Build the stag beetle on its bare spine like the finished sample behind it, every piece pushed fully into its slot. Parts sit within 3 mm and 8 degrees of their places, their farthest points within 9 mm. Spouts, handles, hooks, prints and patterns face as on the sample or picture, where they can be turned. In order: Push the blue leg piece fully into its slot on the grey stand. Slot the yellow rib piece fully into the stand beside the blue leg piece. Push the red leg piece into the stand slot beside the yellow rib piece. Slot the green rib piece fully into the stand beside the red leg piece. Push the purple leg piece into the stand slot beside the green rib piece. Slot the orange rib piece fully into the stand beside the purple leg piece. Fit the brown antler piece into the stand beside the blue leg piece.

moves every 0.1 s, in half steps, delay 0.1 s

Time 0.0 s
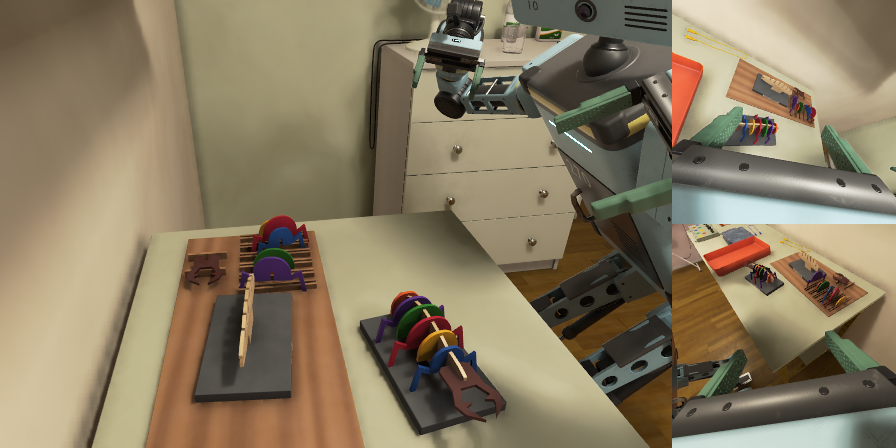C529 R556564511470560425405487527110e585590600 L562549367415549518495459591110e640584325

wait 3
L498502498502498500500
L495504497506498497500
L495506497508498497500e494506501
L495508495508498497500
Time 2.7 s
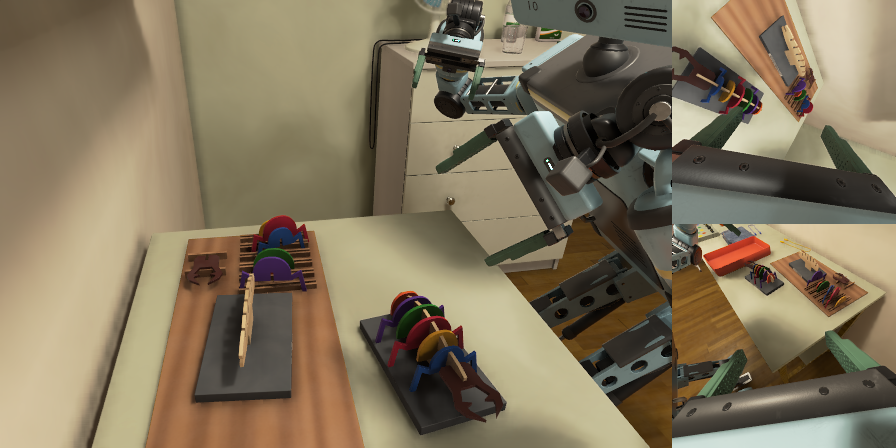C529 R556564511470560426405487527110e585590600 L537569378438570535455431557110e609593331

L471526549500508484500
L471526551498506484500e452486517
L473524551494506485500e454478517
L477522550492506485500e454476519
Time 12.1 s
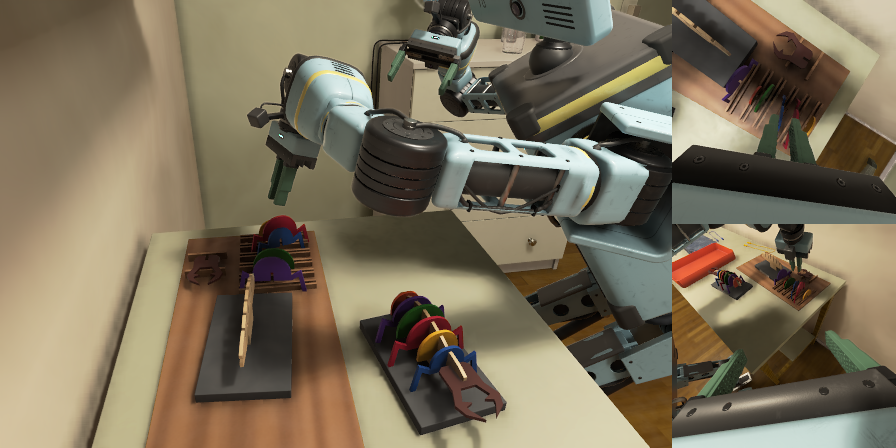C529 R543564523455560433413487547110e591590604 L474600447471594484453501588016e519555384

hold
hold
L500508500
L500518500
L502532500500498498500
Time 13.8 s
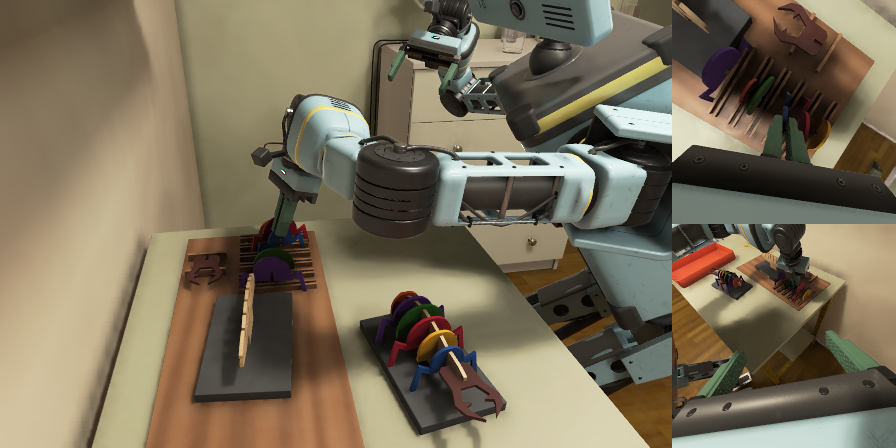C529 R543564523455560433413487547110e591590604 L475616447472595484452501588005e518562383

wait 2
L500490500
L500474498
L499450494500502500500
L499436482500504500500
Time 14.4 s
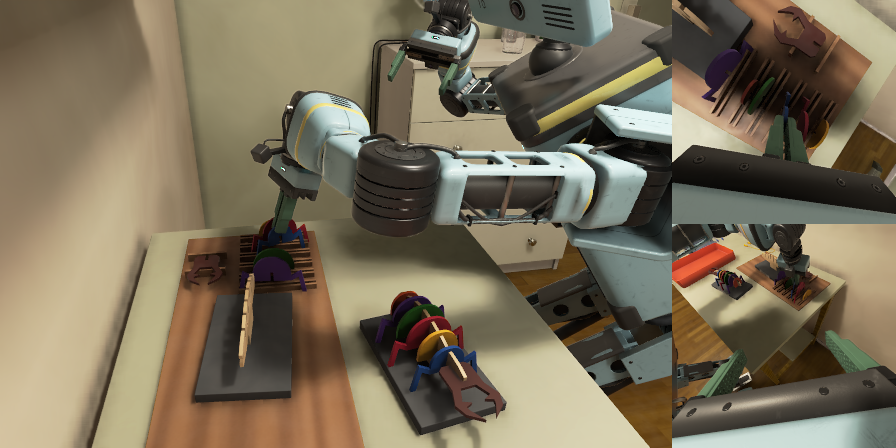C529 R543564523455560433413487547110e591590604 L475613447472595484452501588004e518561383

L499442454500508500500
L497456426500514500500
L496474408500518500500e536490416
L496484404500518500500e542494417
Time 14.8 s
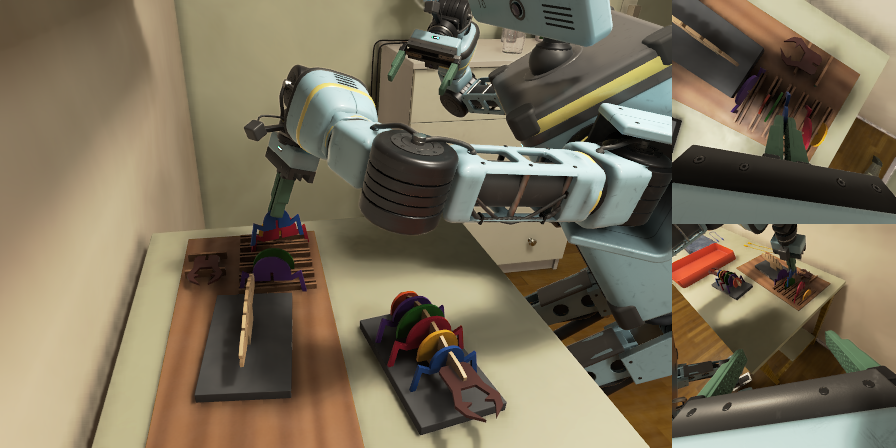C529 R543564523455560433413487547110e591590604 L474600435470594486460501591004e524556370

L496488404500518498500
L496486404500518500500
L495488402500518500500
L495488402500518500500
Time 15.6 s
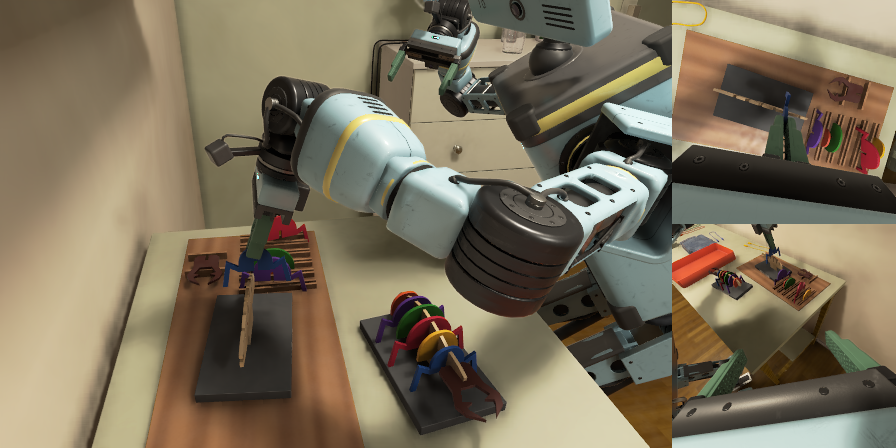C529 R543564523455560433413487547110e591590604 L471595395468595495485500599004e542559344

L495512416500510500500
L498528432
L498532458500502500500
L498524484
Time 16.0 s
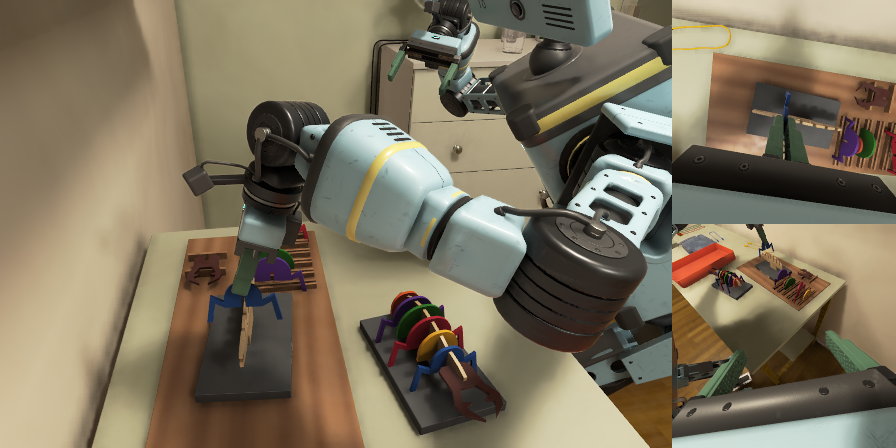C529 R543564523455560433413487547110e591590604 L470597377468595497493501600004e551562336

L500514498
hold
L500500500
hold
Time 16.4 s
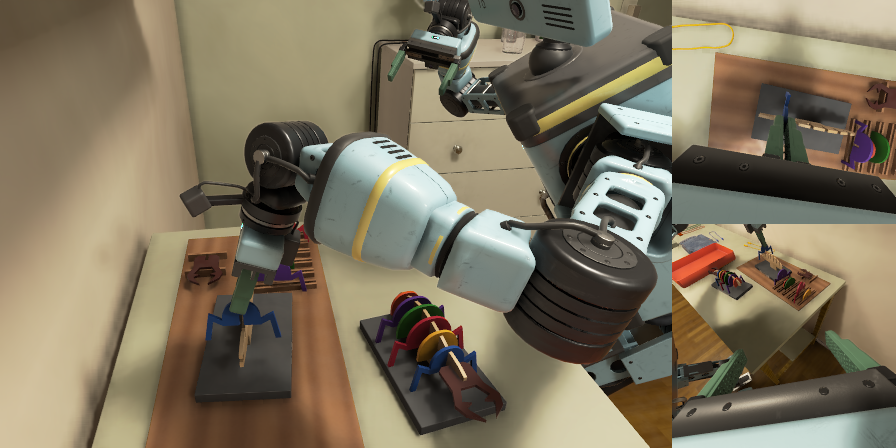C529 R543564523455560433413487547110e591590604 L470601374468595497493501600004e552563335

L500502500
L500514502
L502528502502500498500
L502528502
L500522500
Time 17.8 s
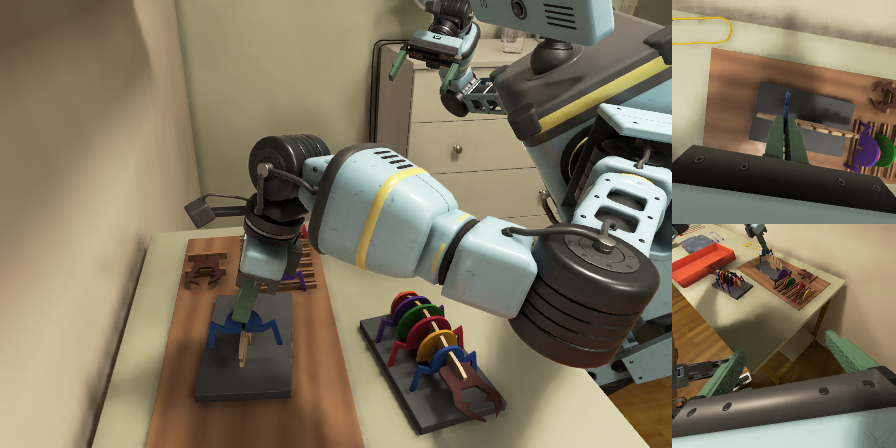C529 R544564523455560433413487547110e591590604 L470604375467594497492500600004e552564335

L499542496
hold
hold
L499542496501500492500
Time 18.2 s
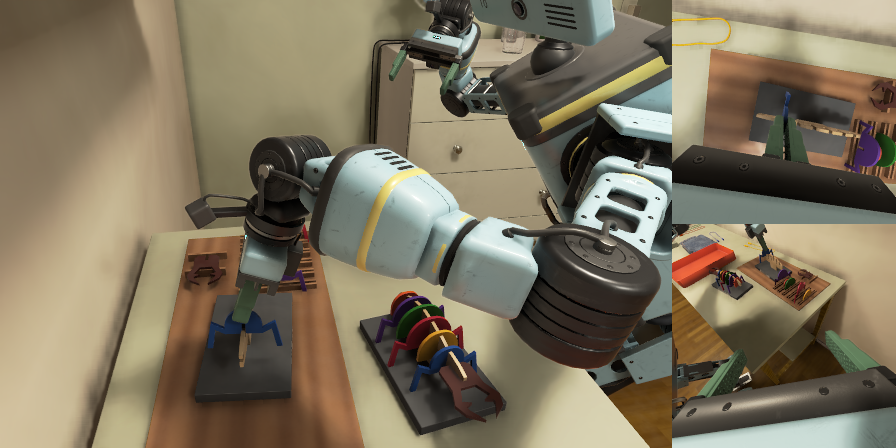C529 R544564523455560433413486547110e591590604 L470605375467594497493501600004e552565335

hold
hold
L497542496499500492500
L497546496
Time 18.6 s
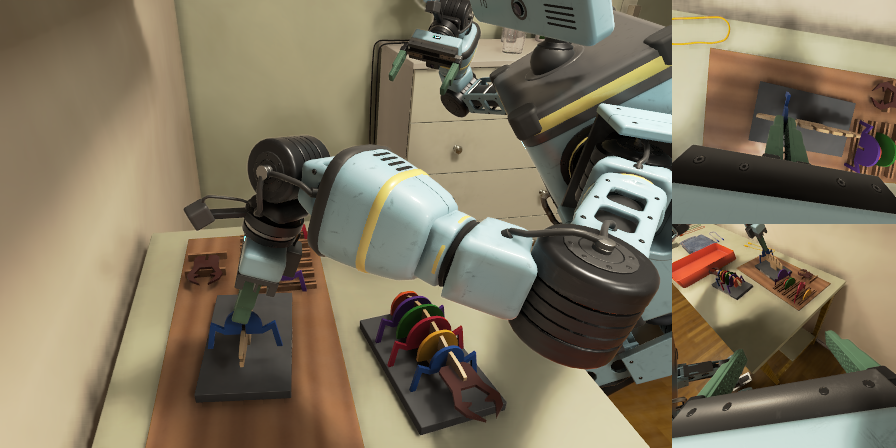C529 R544564523455560433413486547110e591590604 L470605375468595498493500600004e552565335

L497556496
L499564496
L499558496
hold
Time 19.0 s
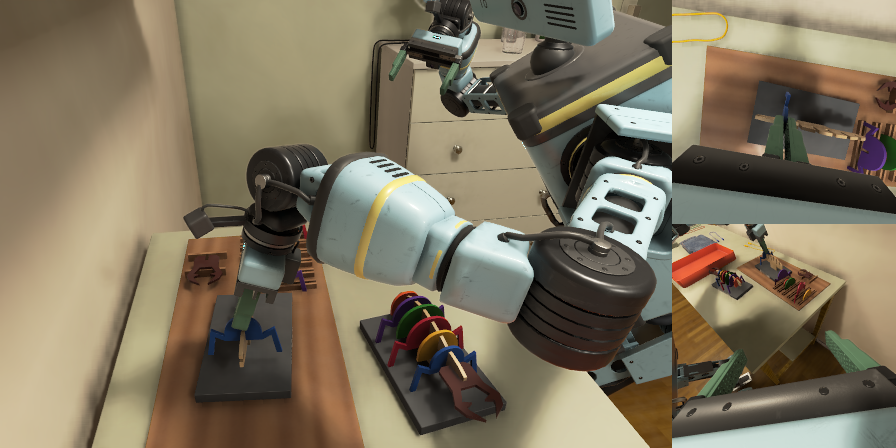C529 R544564523455560433413486547110e591590604 L470608375468595498493500600005e552565335

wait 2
L501548496499500490500
L503550495500500488500
hold
L503544495
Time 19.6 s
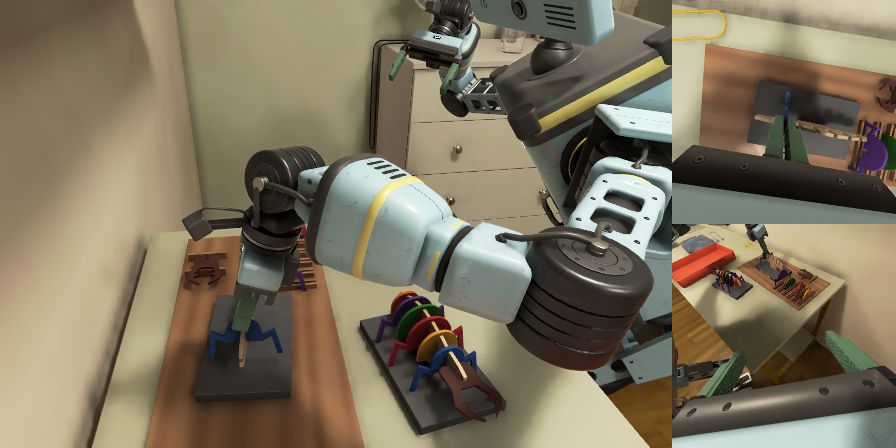C529 R544564524455560433413487547110e591590604 L470609375469595498493500600004e552566335

hold
L501540496499500494500
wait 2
L501522494497500496500e504496497
L501508494496500501510
L501504494496500501505
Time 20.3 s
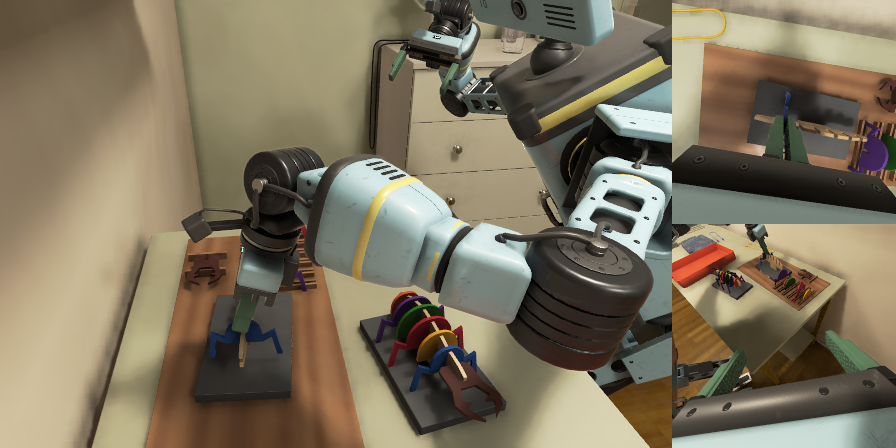C529 R543564523455560433413487547110e591590604 L470609375469595498493500600004e552565335

hold
hold
L500500498
L499484496
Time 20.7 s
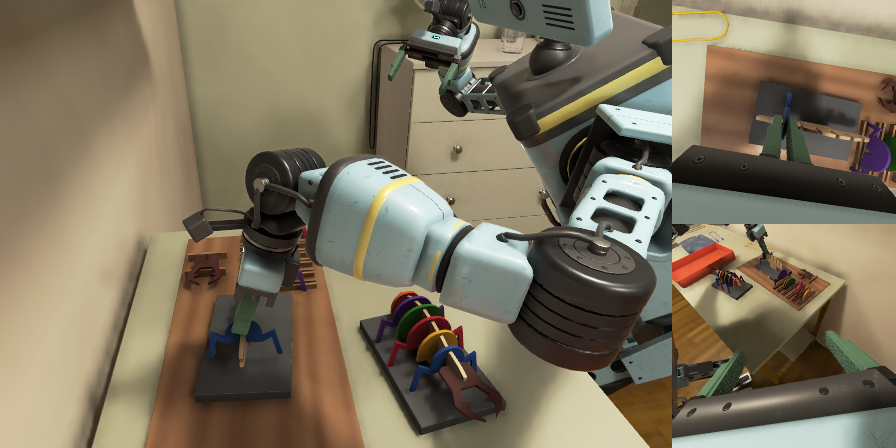C529 R543564523455560433413487547110e590590604 L470609374469595497493501600009e552565335

L497466494500500500507
L494466489
L494486487
L495508491500500498500
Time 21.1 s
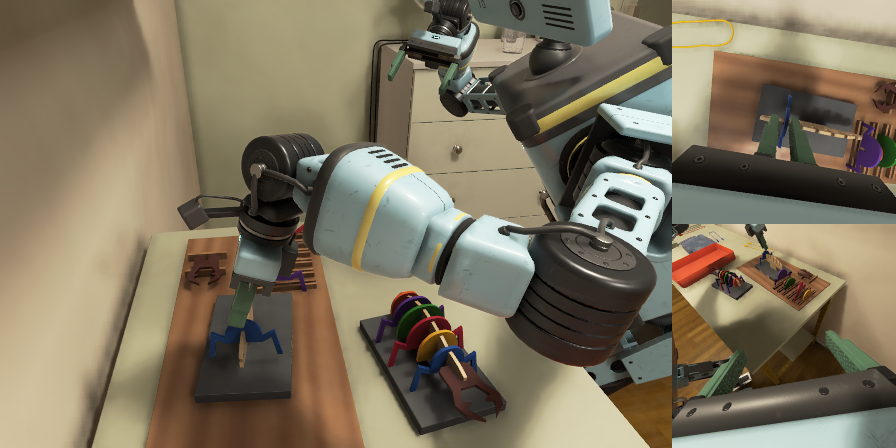C529 R543564523455560433413487547110e590590604 L469604373469595497493501600016e552563335

L497516496
L500520500
L500522500502500498500
L500530500501500496500
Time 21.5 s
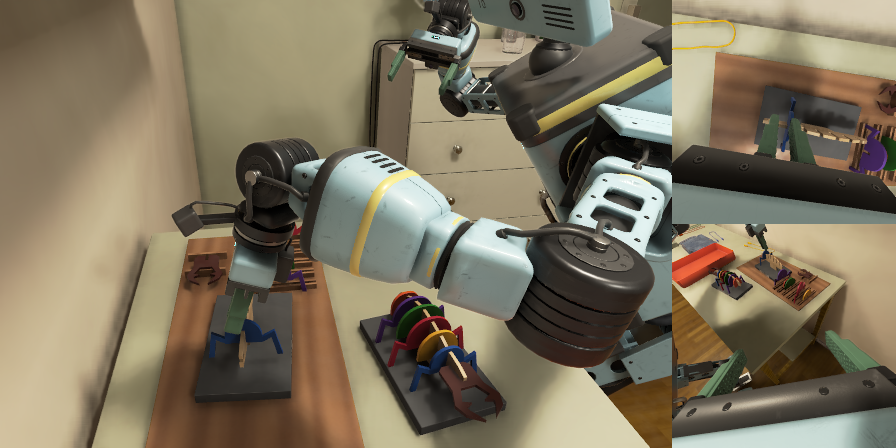C529 R543564523455560433413487547110e590590604 L468605372469595497493501600016e552564335

L502538500499500494500
L502548500499500492500
L502556500
L502562498499500492500
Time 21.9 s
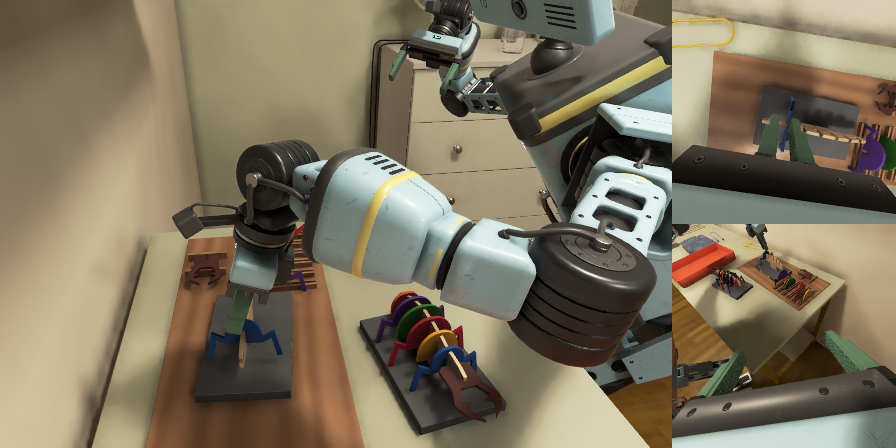C529 R544564523455560433413486547110e591590604 L468606372470595499493499600015e552565335

L502564498499500490500
L502562498
hold
hold
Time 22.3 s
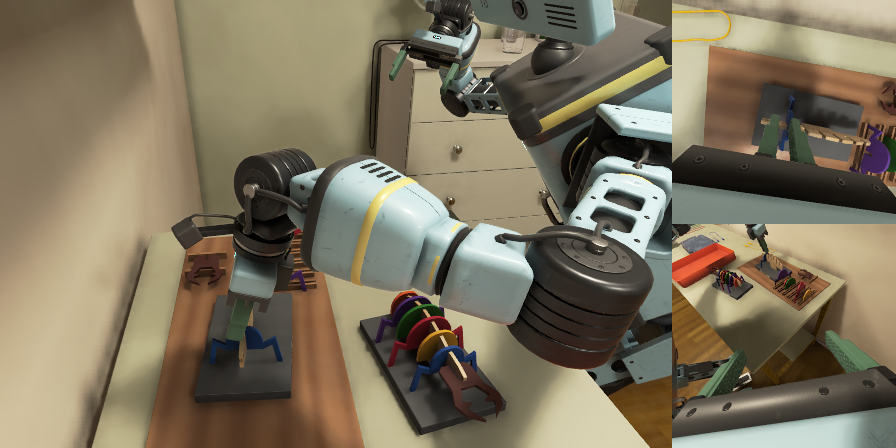C529 R544564523455560433413486547110e591590604 L469608372471596499493499600015e552565335

L500528500497500496500
L500504500500500500500
L501490504
L500478514e496486503
L498476543
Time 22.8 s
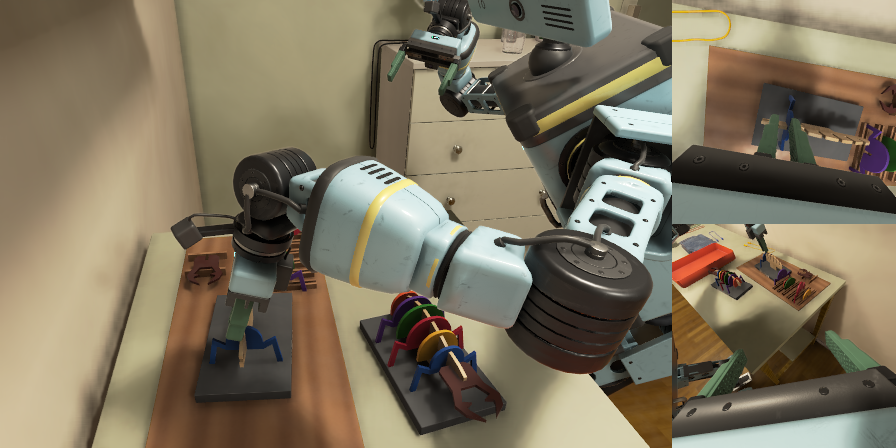C529 R543564523455560433413487547110e590590604 L469608372471596500493498600016e552565335

L499484573498498502500
L498492593498496502500
L497494604
L498494608498498500500e448486546
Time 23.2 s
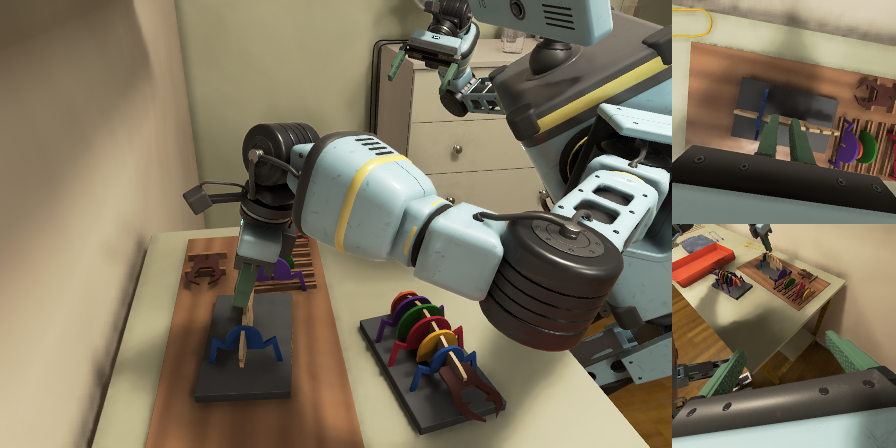C529 R543564523455560433413487547110e591590604 L469604386470595499491499600016e546563340

L498494608498496502500e451484550
L500494605e452486554
L500496605500498502500e449490562
L498496606498498502500e450492568
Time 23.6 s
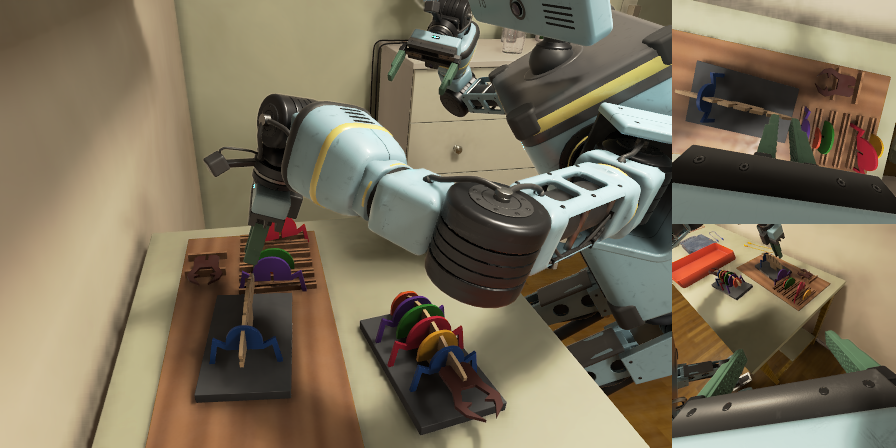C529 R543564523455560433413487547110e591590604 L469603409469595497489500599016e535560351

L498494606498498502500e453488574
L498492606500496502500e457486577
L498494606500496502500e460488583
L498496606498498502500e465490586
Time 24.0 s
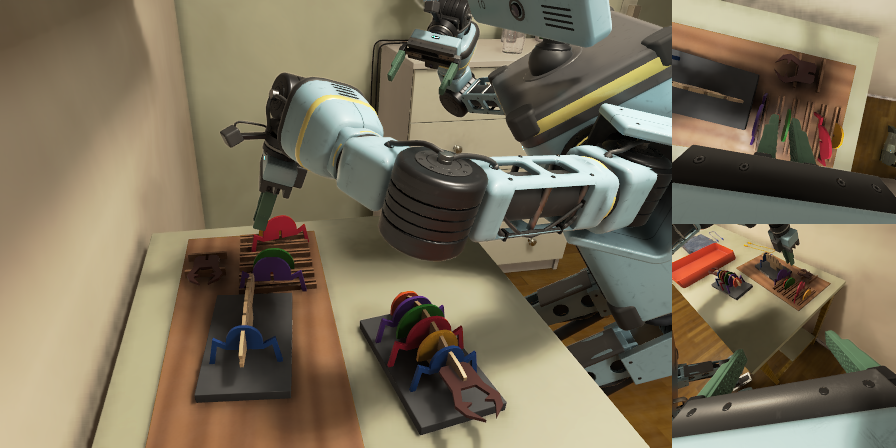C529 R543564523455560433413487547110e590590604 L469601433467594496487500599016e525557368

L497500604498498502500e469494590
L498510595e476502583
L500522583e482506571
L498524557
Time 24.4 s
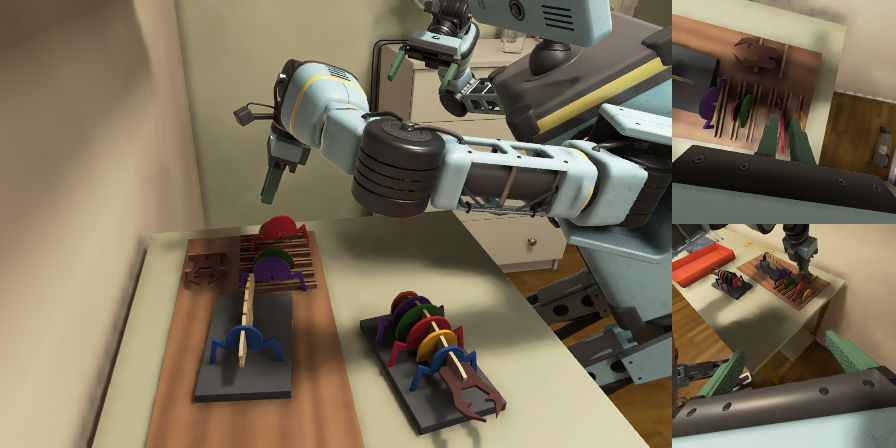C529 R543564523455560433413487547110e590590604 L469602455466594494485501599016e518556387

L499520531
L500510512
hold
hold
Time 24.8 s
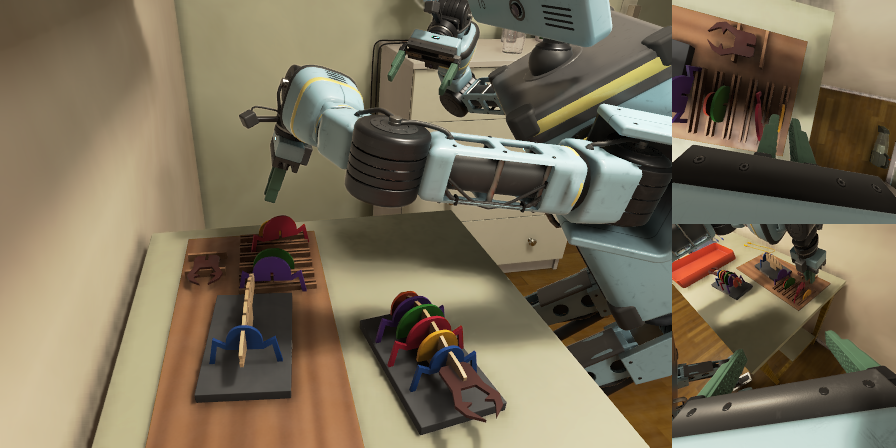C529 R543564523455560433413487547110e590590604 L469606463466594494485501599016e517558394

hold
L500508500
L500518500
L500532500500498500500
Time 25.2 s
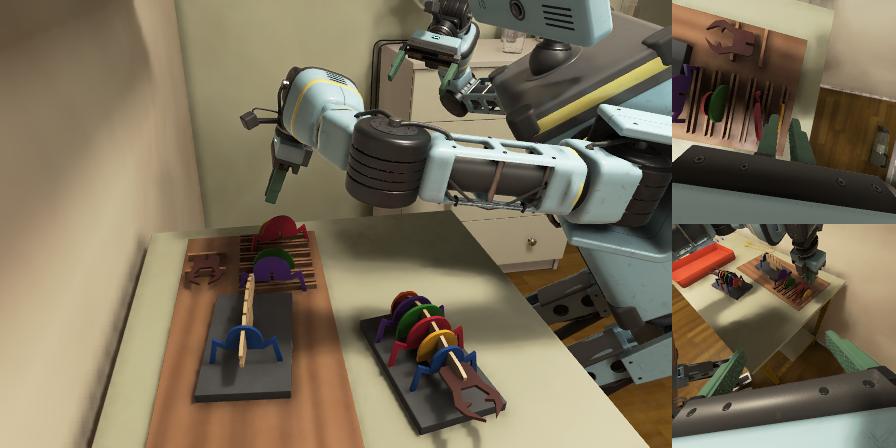C529 R543564523455560433413487547110e590590604 L469607463466594495485500599016e517558394

L500542500
L500546500
L500546498
L500534498
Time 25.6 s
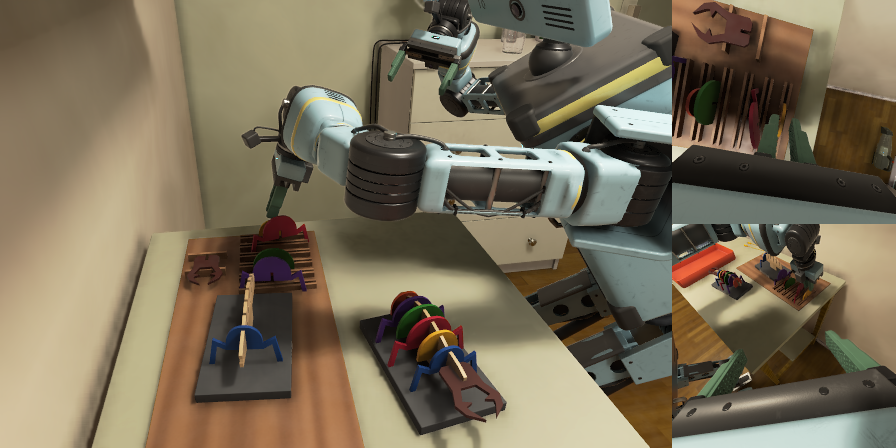C529 R543564523455560433413487547110e590590604 L469616463466594494484501599016e516562394

L500524500
L498512500
L500506500
hold
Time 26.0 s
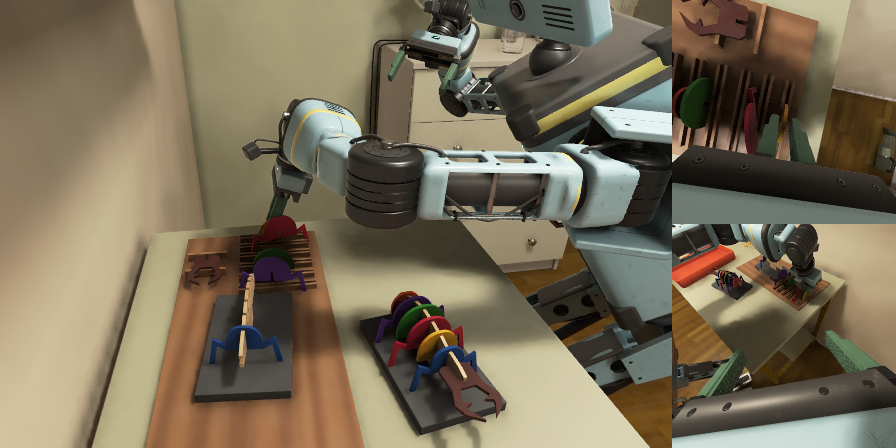C529 R543564523455560433413487547110e590590604 L469620463466594494484500599016e516565394

L500500500500500500484
hold
hold
hold
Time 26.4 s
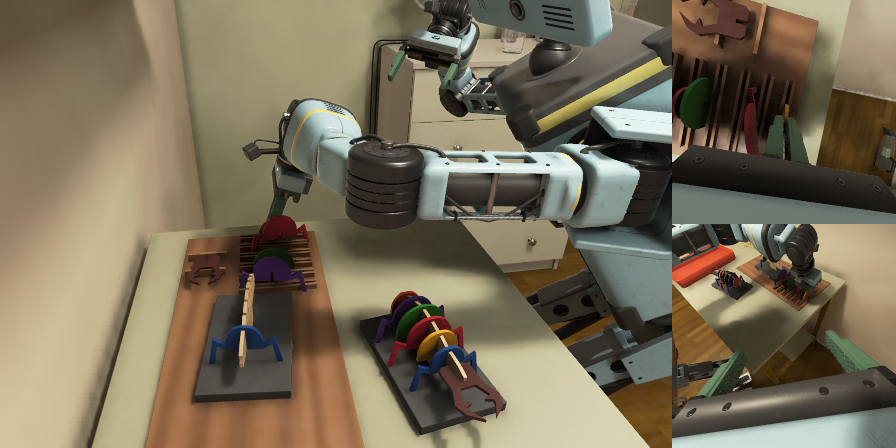C529 R543564523455560433413487547110e590590604 L469620463466594494484500599005e516566394

hold
hold
L500488500
L500472500
L500446500e502466502
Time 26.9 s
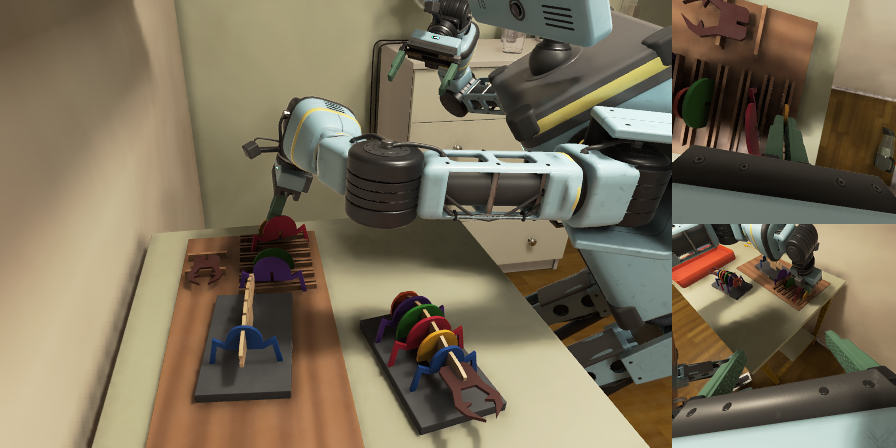C529 R543564523455560433413487547110e590590604 L469619463466594494484500599004e516565394

L500424498
L501412482
L502416461500502498500
L502436433
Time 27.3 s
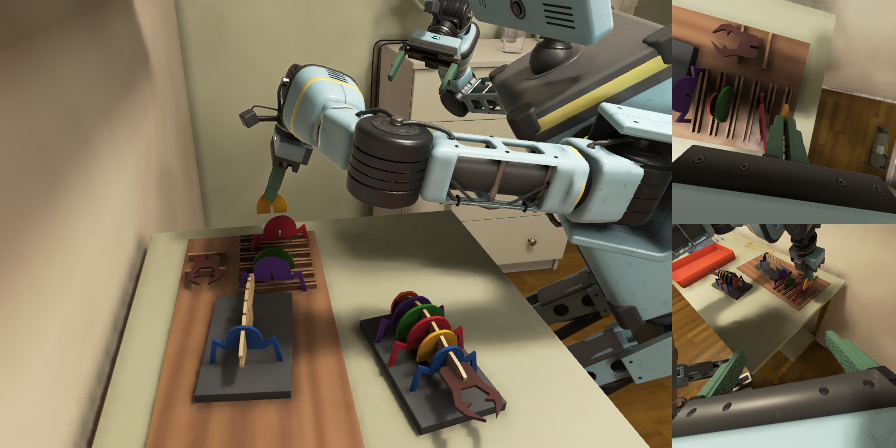C529 R543564523455560433413487547110e591590604 L469602461466594494485500599004e517557393

L503462411500502500500
L501484399500504500500e528492415
L503494396498504500500
L503498396498504500500
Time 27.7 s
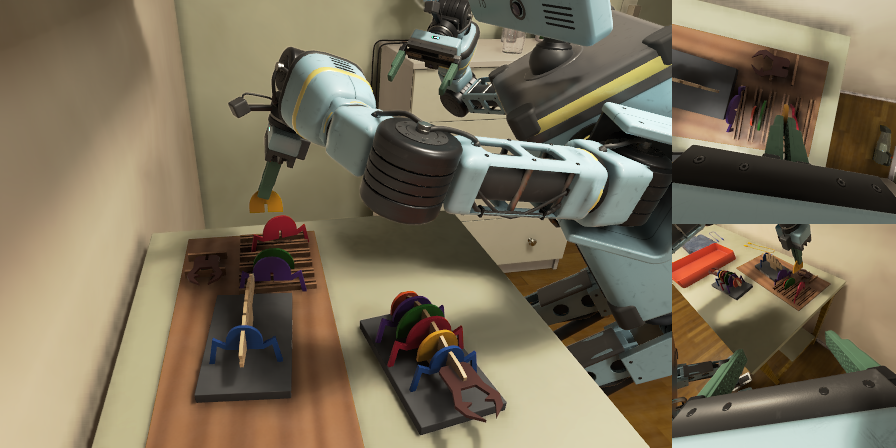C529 R543564523455560433413487547110e591590604 L469595441466594495487501599004e521554377

L503498398500504500500
L501498397
L503498396500502498500
L503498396500504500500e551504434
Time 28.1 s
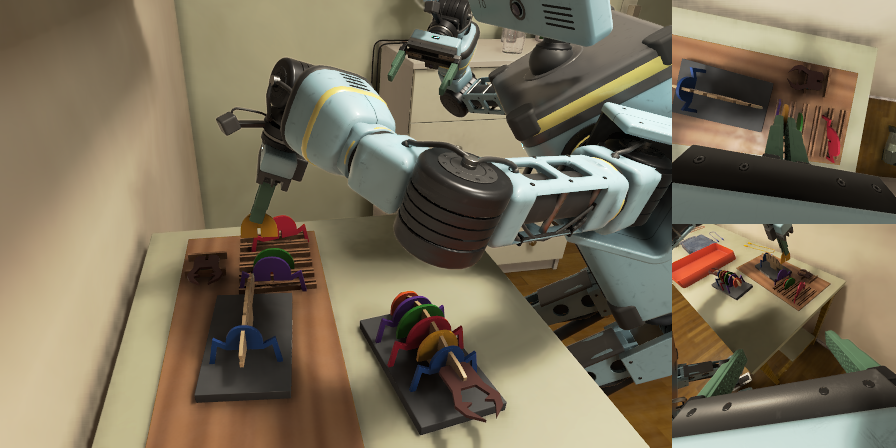C529 R543564523455560433413487547110e591590604 L469594416466594496490501599004e532557356

L503498396500504500500
L503498396500504500500
L501500399
L500504405498502500500
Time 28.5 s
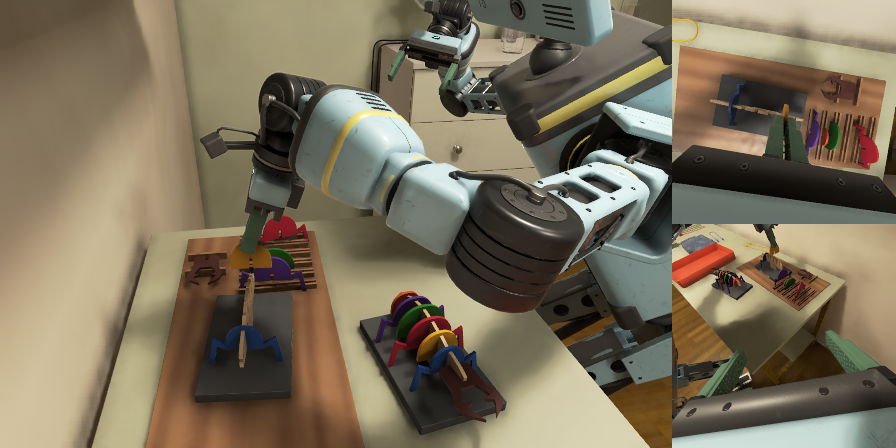C529 R543564523455560433413487547110e591590604 L469594396466594497493501600004e540558345

L502512419
L500520449
L501522478
L499514494
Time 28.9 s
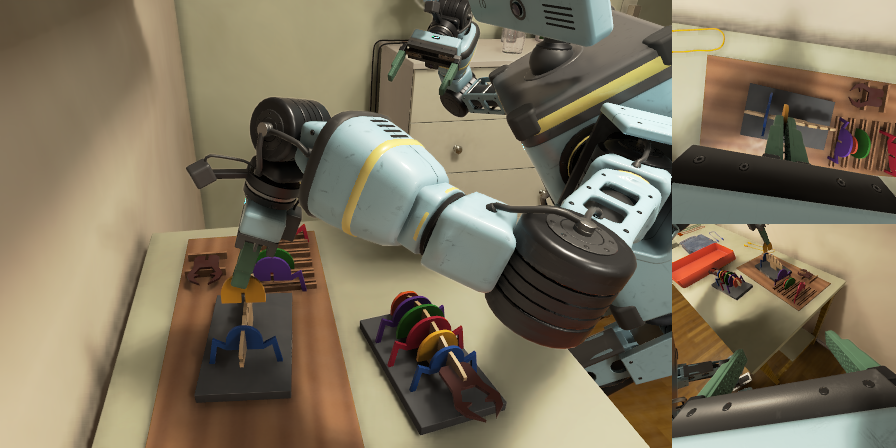C529 R543564523455560433413487547110e591590604 L469597381466594497493501600004e549562338

hold
hold
hold
L502508502502500500500
L502518500502498500500
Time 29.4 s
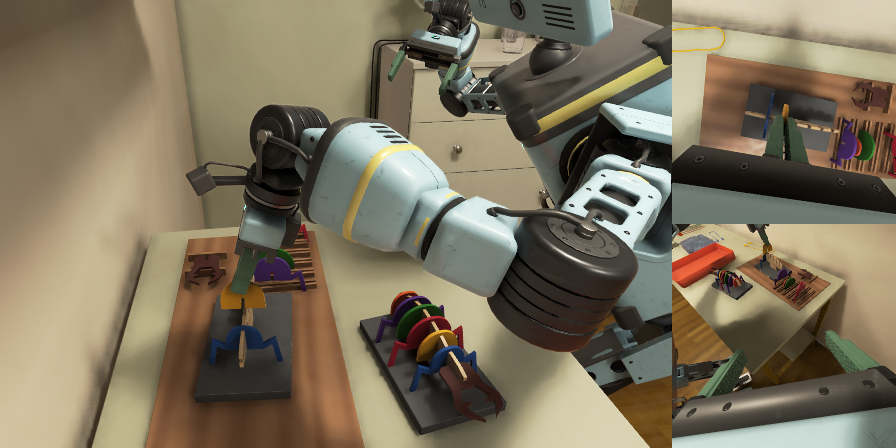C529 R543564523455560433413487547110e591590604 L469598381466594497493501600004e549562338

L502536498504498497500
L502546498503500493500
L504544499
L502548500e498502500
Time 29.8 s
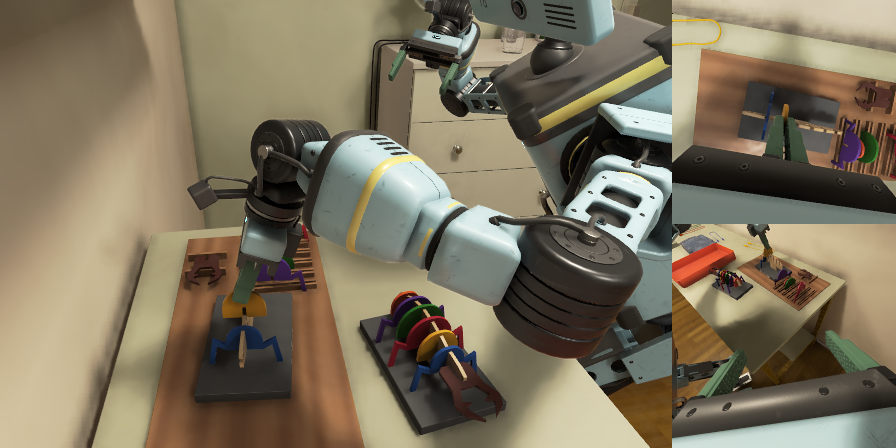C529 R544564523455560433413487547110e591590604 L469603381466594498492499600004e550564337

Le500498500
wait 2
L500528498
L498532498
L498540498
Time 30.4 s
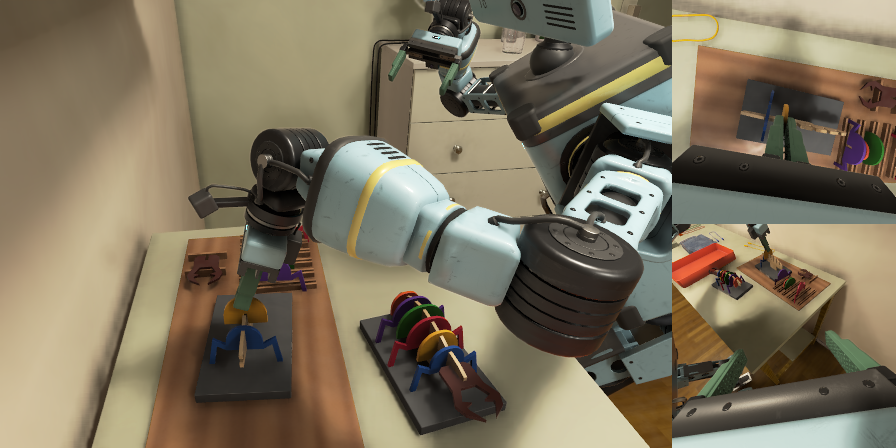C529 R543564523455560433413487547110e591590604 L469604381467594498493499600004e550563337

L498544498
L498540498
hold
hold
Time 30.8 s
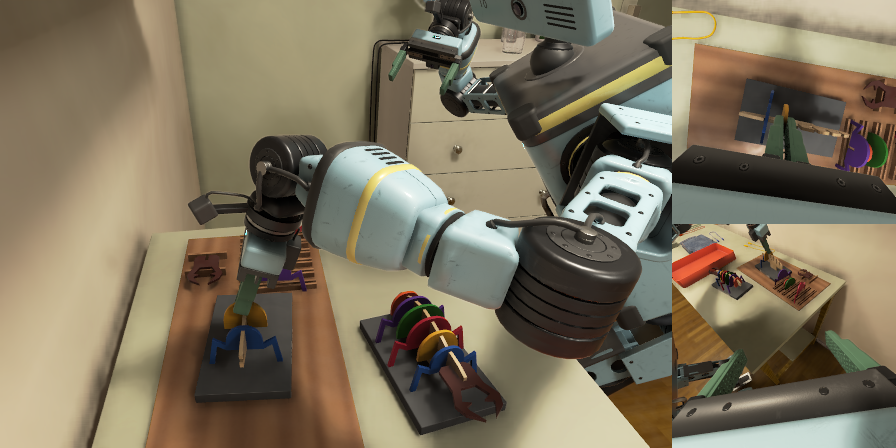C529 R544564523455560433413487547110e591590604 L469606381467594498493499600004e550564337

L500534498498502500500
L499536496499502504500
L499534496500500502500
L499528496
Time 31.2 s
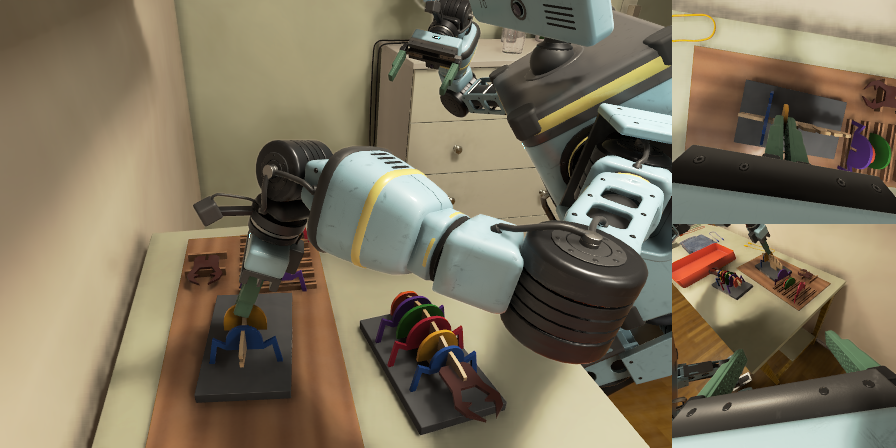C529 R544564523455560433413487547110e591590604 L469607381464593498494500600004e551564336

hold
L499528496499500494500
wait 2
L501516496500500498500
L501506496500500500510
L502504498498500500505
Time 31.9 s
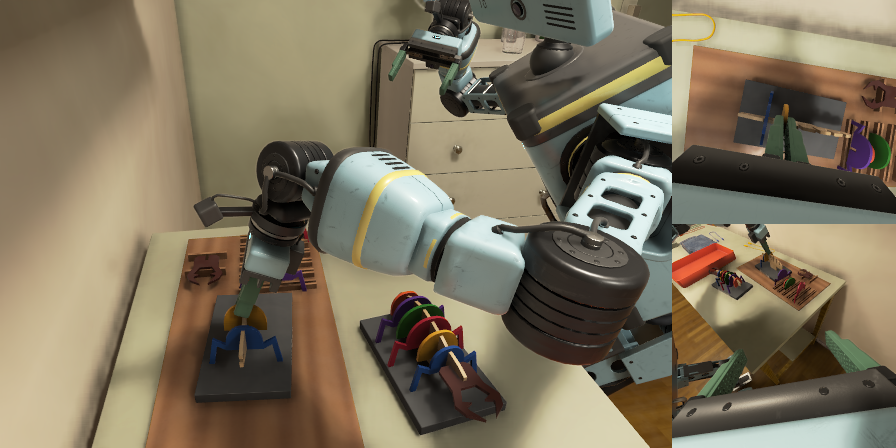C529 R543564523455560433413487547110e591590604 L469607381464593498494499600004e551564336

L501500504
L500482500
L499466496500500500508
L497470490500498500500
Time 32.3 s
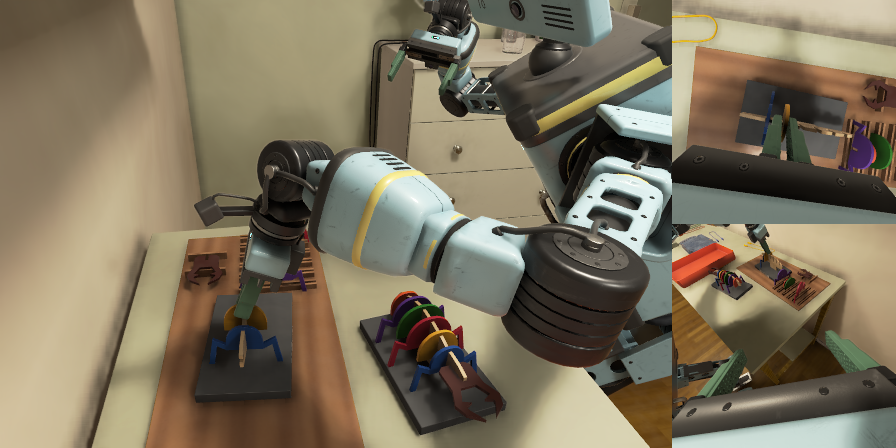C529 R543564523455560433413487547110e590590604 L469606380464593497494500600009e551564336

L494488487
L495504491
L497516496
L500522500500500498500
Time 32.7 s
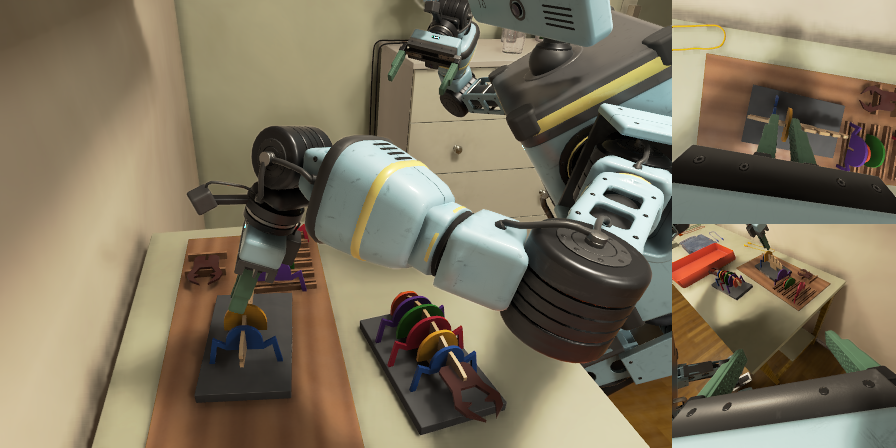C529 R543564523455560433413487547110e590590604 L468603378464593497493500600016e551563336

L502524500
L502534500499500494500
L502544500
L500552500499500492500
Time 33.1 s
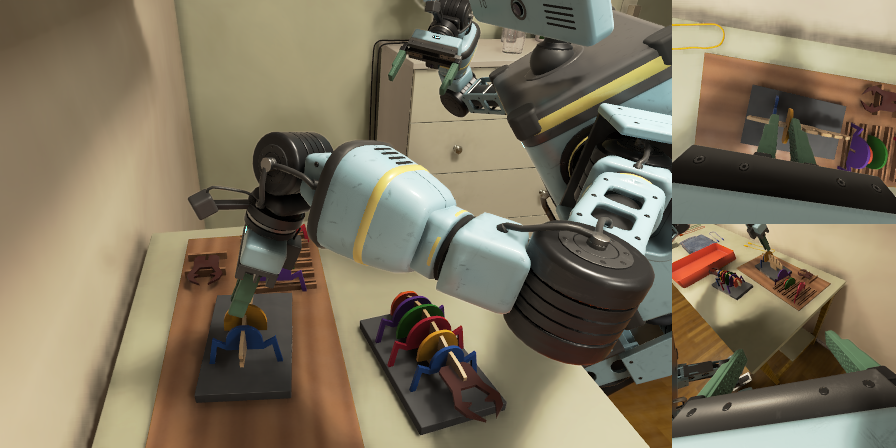C529 R543564523455560433413487547110e591590604 L468604378463593498493500600016e551564336

L500554498
L500548498
hold
hold
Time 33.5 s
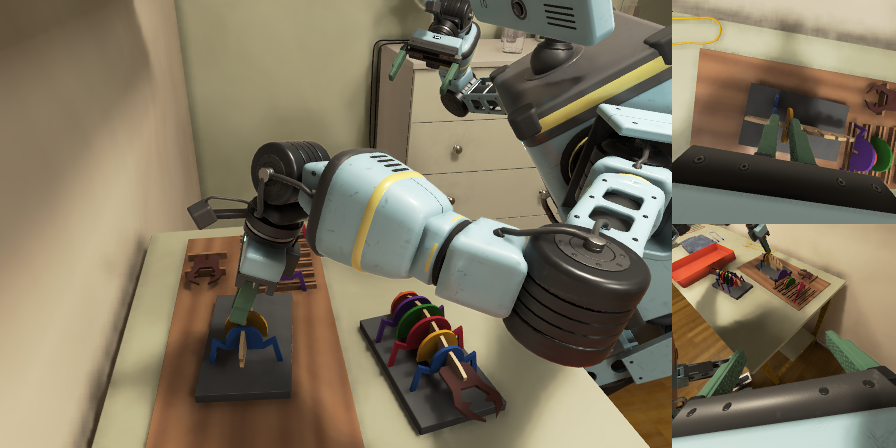C529 R544564523455560433413486547110e591590604 L468607378464593498493499600016e551565336

hold
L502522500499500496500
L500504502500500500500
L501490506
L502480514500498500500
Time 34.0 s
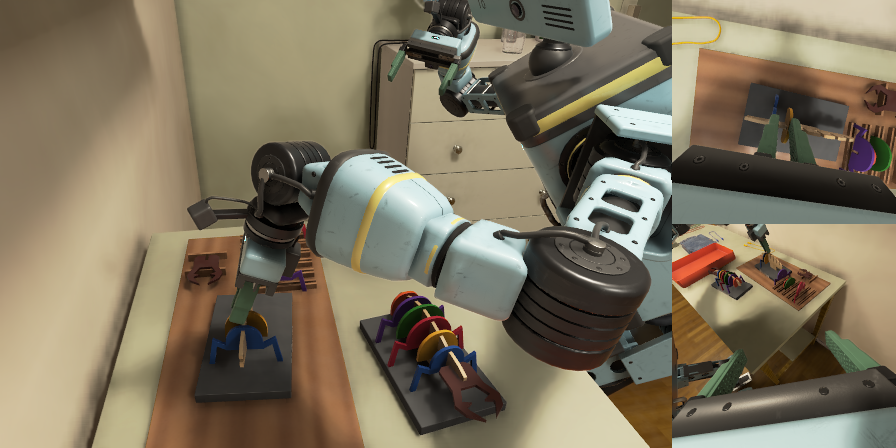C529 R543564523455560433413487547110e590590604 L468607378464593498492499600016e552565335

L502478538500494500500
L502486566500490498500e462480528
L503492589500488498500
L505496598500486498500
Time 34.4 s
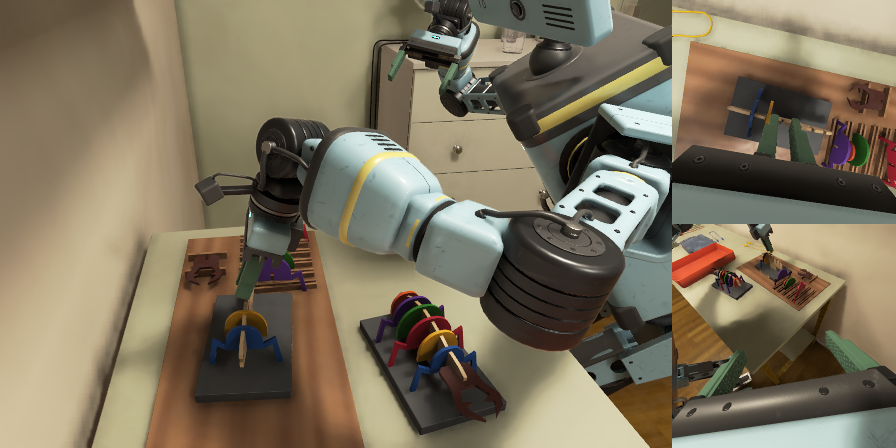C529 R543564523455560433413487547110e590590604 L469603389465594497487499599016e547563339

L505498600500484498500
L505498600500484498500
L505498600500486498500
L505498602500486498500e446484573
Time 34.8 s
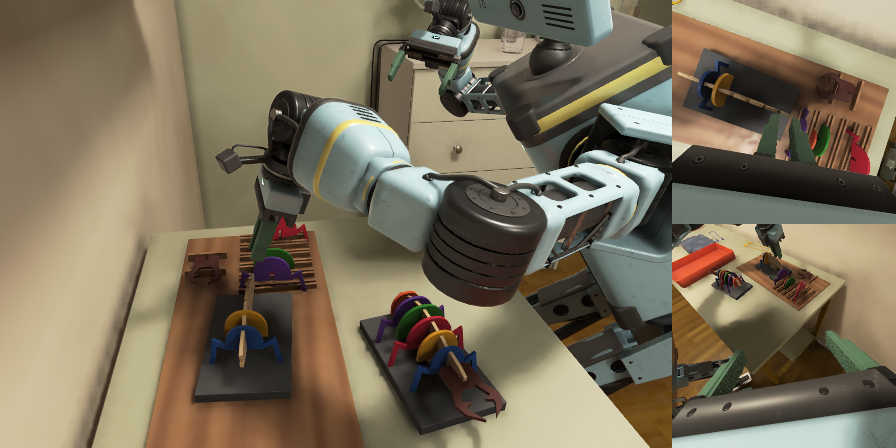C529 R543564523455560433413487547110e590590604 L471602411466594492476499597016e535560350

L505498602500486498500e451482576
L505496600500484500500e454486582
L505498600500484498500e457488589
L503498601500486498500
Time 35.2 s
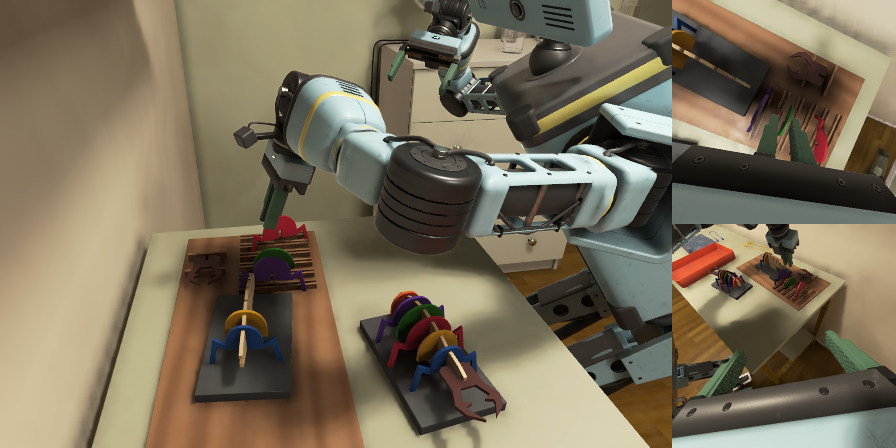C529 R543564523455560433413487547110e590590604 L472602433468594488465500594016e525557367

L504502592500490500500
L504510580500494500500
L502512556
L501510532
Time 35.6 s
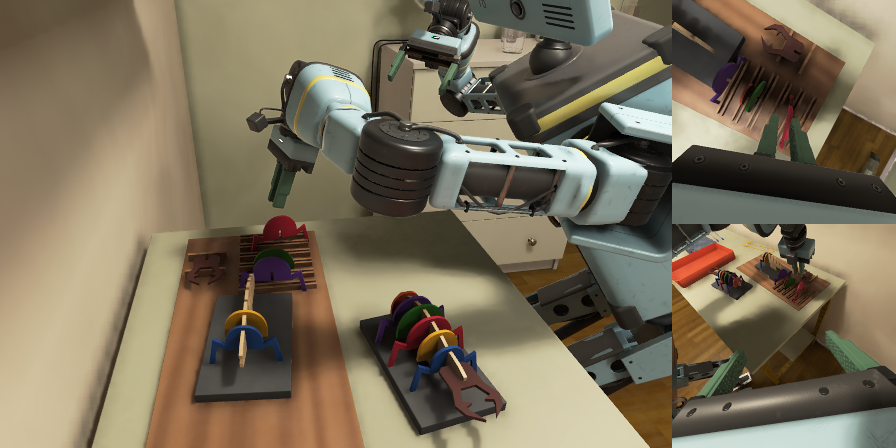C529 R543564523455560433413487547110e591590604 L474603452470594486458501591016e518556386

L500506512
L501502504
hold
hold
L500508498
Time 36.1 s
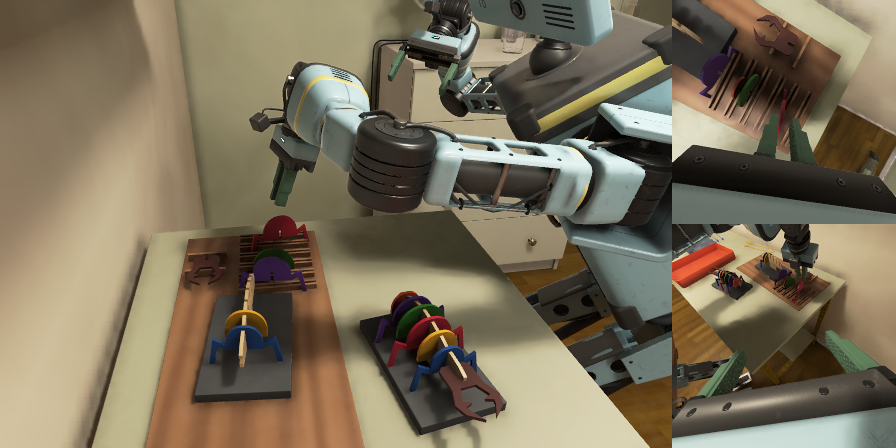C529 R543564523455560433413487547110e591590604 L474604455470594486458500591016e517557390

L498520498
L498534498
L500542498
L500536498
